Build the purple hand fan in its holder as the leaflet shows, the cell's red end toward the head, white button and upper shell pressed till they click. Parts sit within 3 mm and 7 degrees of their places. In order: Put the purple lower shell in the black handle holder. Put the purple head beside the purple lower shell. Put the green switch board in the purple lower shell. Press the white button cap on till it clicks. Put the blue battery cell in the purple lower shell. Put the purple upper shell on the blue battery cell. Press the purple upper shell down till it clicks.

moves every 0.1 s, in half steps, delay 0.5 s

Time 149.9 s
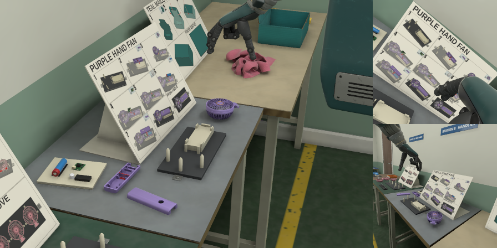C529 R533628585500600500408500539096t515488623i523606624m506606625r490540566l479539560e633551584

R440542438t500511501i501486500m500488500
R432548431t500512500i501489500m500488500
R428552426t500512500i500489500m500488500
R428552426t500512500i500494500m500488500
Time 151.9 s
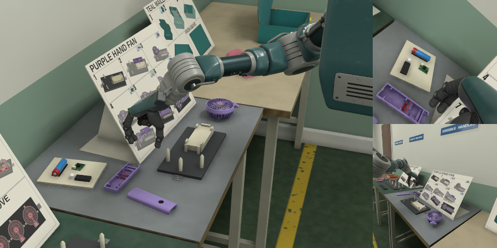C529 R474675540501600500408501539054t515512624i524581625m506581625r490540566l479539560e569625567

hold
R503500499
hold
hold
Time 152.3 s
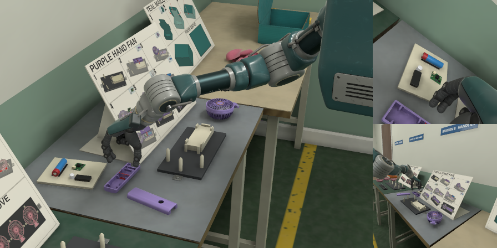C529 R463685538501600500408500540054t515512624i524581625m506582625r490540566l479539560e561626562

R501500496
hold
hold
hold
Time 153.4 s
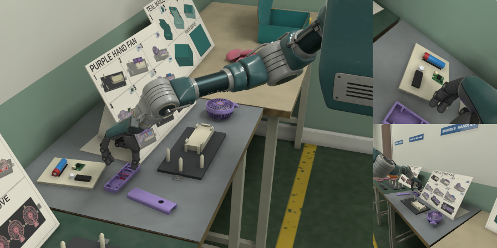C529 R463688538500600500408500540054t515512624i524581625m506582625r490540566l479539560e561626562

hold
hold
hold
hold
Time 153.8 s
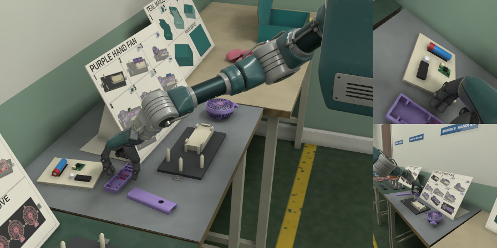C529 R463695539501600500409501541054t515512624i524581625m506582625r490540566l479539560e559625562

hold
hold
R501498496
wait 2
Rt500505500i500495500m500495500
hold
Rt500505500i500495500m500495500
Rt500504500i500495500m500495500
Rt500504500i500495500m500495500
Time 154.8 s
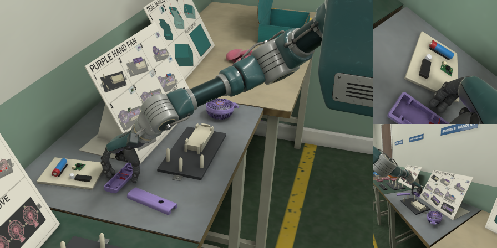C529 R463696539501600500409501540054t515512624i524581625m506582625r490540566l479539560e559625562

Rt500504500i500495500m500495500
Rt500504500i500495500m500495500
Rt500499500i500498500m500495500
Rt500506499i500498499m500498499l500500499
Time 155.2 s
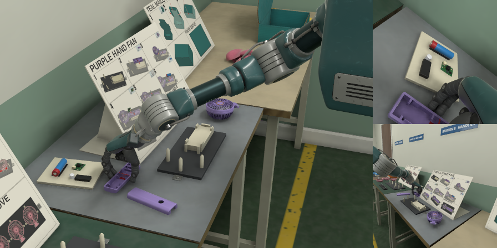C529 R463696539501600500409501540044t515517624i524576625m506576625r490540566l479539560e559625562

Rt501513497i499495499m500496498r500500497l500500498
Rt501520495i499493498m500494497l500500497
Rt501518496m500493497r500500497
R501496498i499491498m499491497r500500497l501500498
R501488496r500500497l501501498
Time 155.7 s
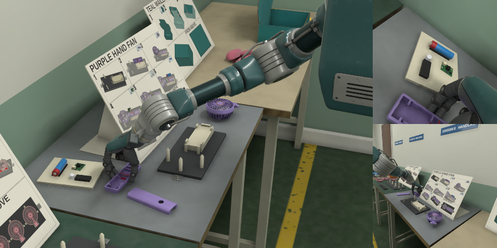C529 R463696539501600500409501540037t515519625i524571626m506570626r490540566l479539560e559625562

R501480498r500500497l501501498
R501472498r500500497l500500498
R501476498l500500498
R501486498
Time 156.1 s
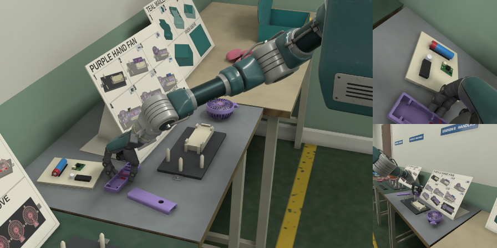C529 R463696539501600500409501540034t515522624i524571625m507571625r490540563l479539557e559625562

Rr500501498l500501498
hold
hold
R523484506500514500500m500491498r500501499l500501499
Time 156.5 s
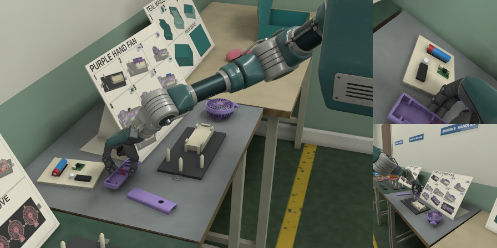C529 R463692539501600500409501540034t515522624i524571625m506571625r490540559l479540554e559624563

R546468515500530500500e520482530
R566456524500544500500e522466543
R573452528500550500500r499502499e522464543
R579464528500554500500e525474533
R579480528500556500500e525484525
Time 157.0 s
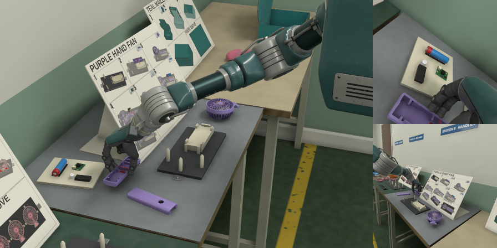C529 R463691539501600500409501540034t515522624i524571625m506571625r490541557l478541552e559623564

R579492528501556498500e526494517
R581498529501554498500e524492516
R581500529501554498500e519484519
R581500529501556498500e514476521
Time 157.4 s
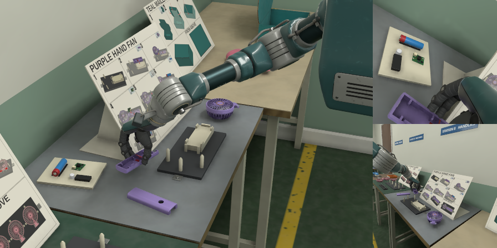C529 R474683544500600500423500564034t515522624i524571625m506571625r490542556l478542551e564618571

R579498530501556498500e511472523
R579500530501556498500e513470523
R579500530501556498500e516470522
R580502531501556498500e518470523
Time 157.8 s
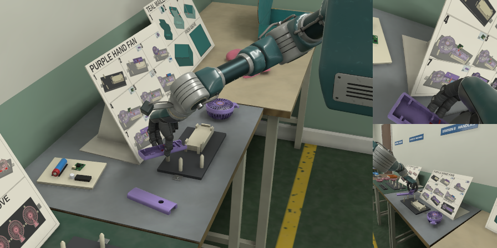C529 R490681550500600499453500588034t515522624i524571625m506571625r490543556l478542551e569616575

R580502531501554498500e520468523
R580502531501554498500e522466524
R579500530501556498500e529468522
R579502530500556500500e538476519
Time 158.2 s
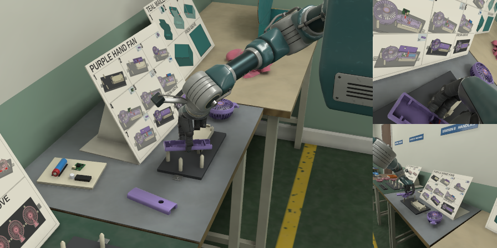C529 R506681556499600500490500599034t515522624i524571625m506571625r490543556l478542551e572611580

R578502532500556500500e549484516
R577502534499556497500
R576502538499554497500
R571502540500554500500
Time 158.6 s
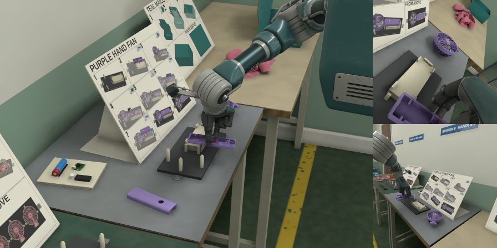C529 R525681564500600500532500595034t515522624i524571625m506571625r490543556l478542551e578603585

R553502543500550500500
R526500542501546498500
R482500534501546498500
R445500526500550500500
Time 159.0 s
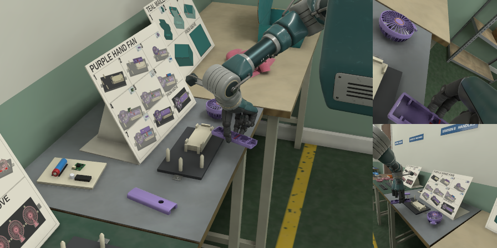C529 R539682570500600500563500578034t515522624i524571625m506571625r490543556l478542551e586601588

R423502517500552500500
R418502511500554500500
R417500504502554501500
R419500503502554501500
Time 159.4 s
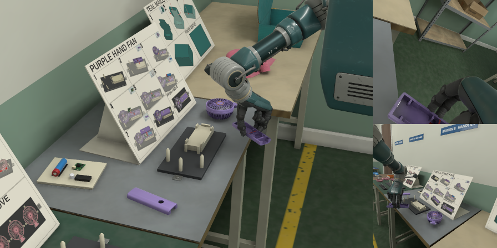C529 R550682579500600500586500551034t515522624i524571625m506571625r490543556l478542551e594597590

R422500502500550500500e420508474
R428500502500546500500e423500472
R442502502502536501500e437502475
R462508500502526501500
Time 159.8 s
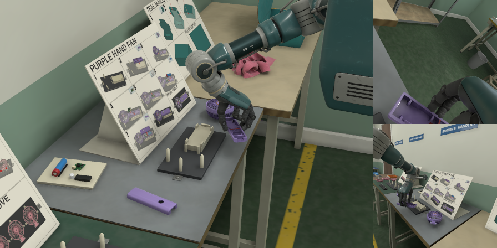C529 R536683584501600500599499516034t515522624i524571625m506571625r490543556l478542551e583602587

R481508500499514502500
R494506500
R501504498
hold
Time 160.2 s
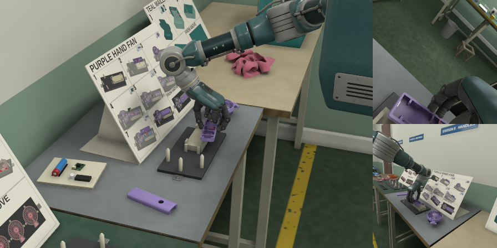C529 R519683585501600500598498480034t515522624i524571625m506571625r490543556l478542551e567605581

R501500496502500501500
hold
hold
R504500501497500501500
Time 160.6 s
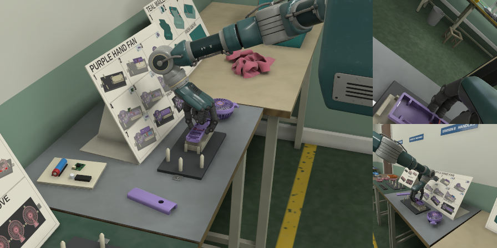C529 R514685585501600499595499467034t515522624i524571625m506571625r490543556l478542551e561606578

R503502505493500502500
R502504507493500502500
R501504504493498502500
R501506503495498503500
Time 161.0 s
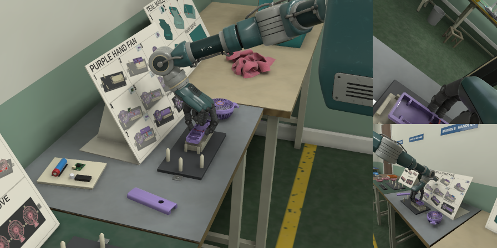C529 R514686585501600500595499468034t515522624i524571625m506571625r490543556l478542551e561606578

R502506501495500503500
R503506499
R503504499500500500500
R501504498504500499500
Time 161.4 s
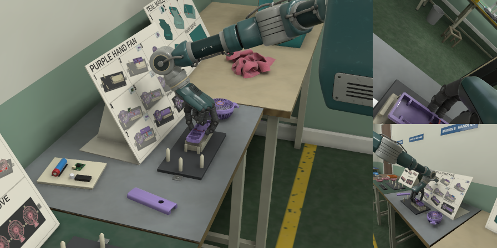C529 R514686586500600496595499468034t515522624i524571625m506571625r490543556l478542551e561606578

R501506496507500498500
R502506494507500498500
R502506494505500497500
hold
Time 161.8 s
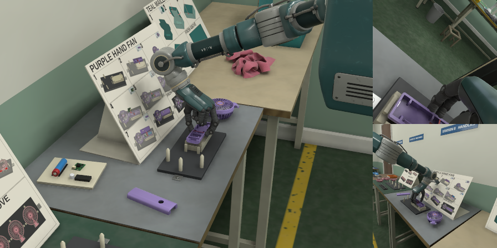C529 R514688587499600493595499468034t515522624i524571625m506571625r490543556l478542551e561607577

hold
R501500498
hold
hold
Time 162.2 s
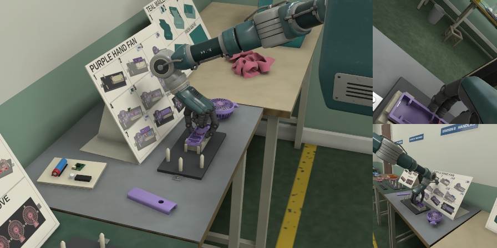C529 R514689587500600497595499468034t515522624i524570625m506571625r490543556l478542551e560607577

Rt501512498i499493499m500493498
R501498498t500504499i500498499m500498499
Rt500499500i500501500m500501500
Rt500499500m500501500
Rt500499500i500502500m500502500
R503494497t500498500i500503500m500502500
R503476497t500495500i500506500m500507500r500499501l500499501
R504458499502498501500t500489500i500511500m500511500r500499502l500500503
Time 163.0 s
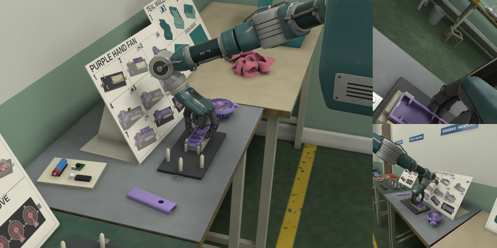C529 R514690587501600497595499468036t515521624i524571625m506571625r490543556l478542551e559607576

R506458508502488501500t500485500i500515500m500515500r500498506l501498505
R510472520500478500500t500483500i500517500m500517499r500499504l500499503
R514484534500466500500t500482500i500517500m500517500l501498505
R519490546502454501500t501484499i500516499m500517500r500498503
R522492554502446501500r500498503l501499503
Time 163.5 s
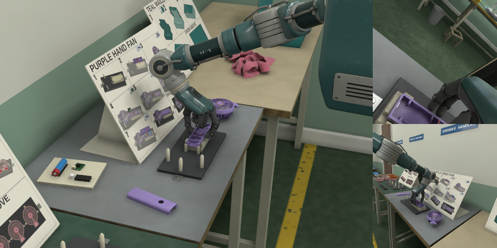C529 R514688587501600497595499468042t515518624i524575625m506575626r490543556l478542551e560607577

R524492556502444501500r500499503l500500502
R524492556502444501500
R524494556502444501500r500501501
R524492556502446501500r500501501
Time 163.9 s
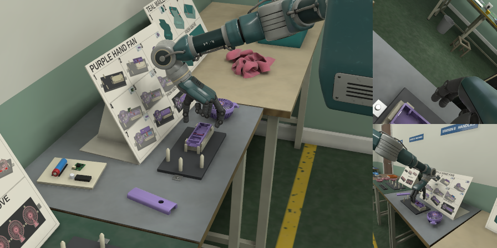C529 R516682593500600498599499486089t514494625i524598625m506598626r490541561l478539557e564602581

R524492556502446501500r500501501
R524492556502444501500
R524492556502444501500r500500501
R524492556502444501500
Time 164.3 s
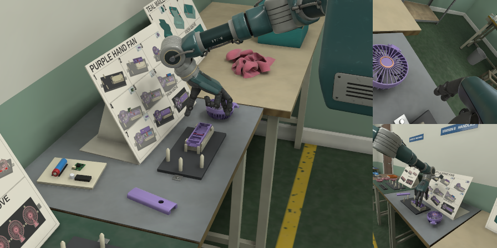C529 R520681603501600499598500521096t515488623i524606624m506606626r490539564l478539559e568599585

R524494556502446501500
R521498551501450503500
R517500544499456502500
R515506532500468500500
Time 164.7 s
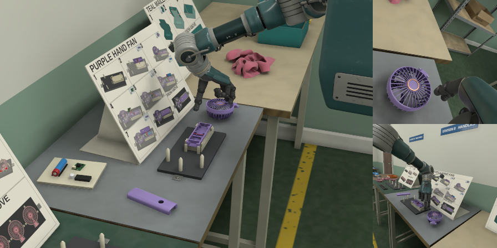C529 R525680615501600499582500557096t515488623i524606624m506606626r490540565l478539560e576594589

R510512520502480501500
R506510508502490501500
hold
hold
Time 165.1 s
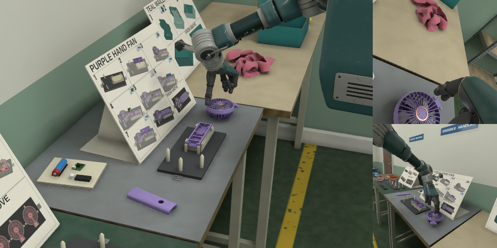C529 R529679627500600500555500584096t515488623i524606624m506606626r490540566l478539560e587589592

hold
R499520497499500502500
R499540497499498502500
R499546496
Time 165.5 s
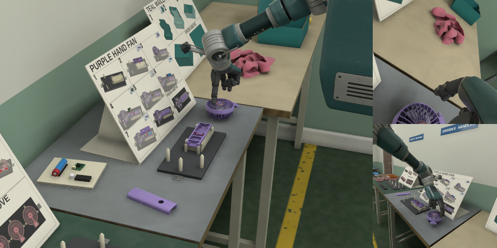C529 R531681632500600500539500592096t515488623i524606624m506606626r490540566l478539560e590589592

R499534496
R501518496
hold
hold
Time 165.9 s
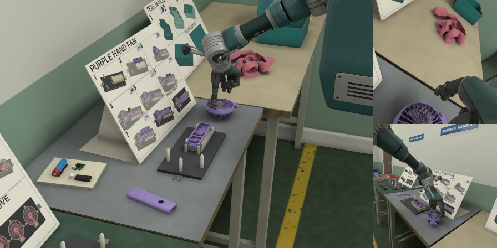C529 R531684632500600499539501592096t515488623i524606624m506606626r490540566l478539560e590589592

hold
Rt500502501i500495501m500497500
Rt500504501i500493501m500495500
Ri500493501
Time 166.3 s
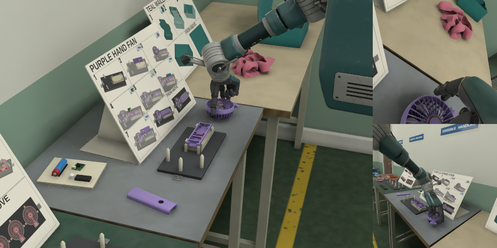C529 R531690632500600499539501592096t515488623i524606624m506606626r490540566l478539560e587593591

Rt499506501i500495500m500496500
Rt499506500i500495500m500496500
Rt500505500i500496500m500495500
Rt500499500i500501500m500495500
Rm500495500
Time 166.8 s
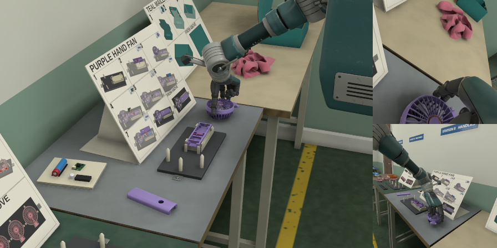C529 R531690632500600499539501592095t516491624i524599625m506603625r490540566l478539560e587593591

Rm500495500
Rt500510501i500496500m500499500l501500499
Rt500518502i500492501m500497500r500500497l501500497
Rt501523502i499490501m500493500
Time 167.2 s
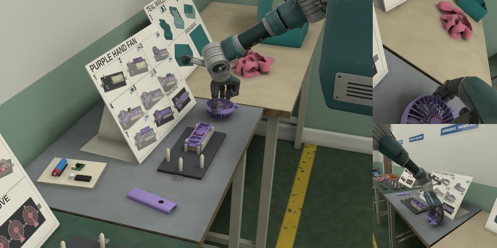C529 R531690632500600499539501592087t515495624i524596625m506597625r490540566l478539560e587593591

Rt501518501m500490500r500500497
R501492498i499490501r500500497l501501497
R501484498i499489501
R501474498r500500497
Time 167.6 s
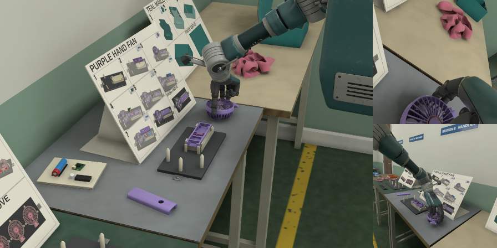C529 R531690632500600499539501592085t515496624i524596625m506596625r490540566l479539559e587593591

R501470496i499490501r500500497l500500498
R501478496
R501490498r500501497l500500498
hold
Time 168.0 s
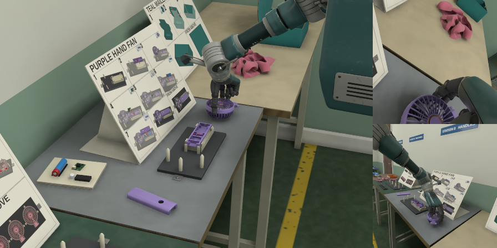C529 R531689632500600499539501592083t515498625i524596625m506596625r490540561l479540555e588592591

hold
R492484472500492500500r500501499l500501499
R484468446500482500500
R475456422500476500500
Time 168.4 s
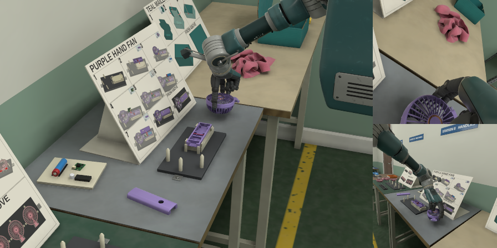C529 R531685632500600500538501592083t515497624i524595625m506596626r490540559l479540553e589590592

R472454413502472501500r499502499l500501499
R467466403502468501500
R466482398500466500500
R465494396498466499500
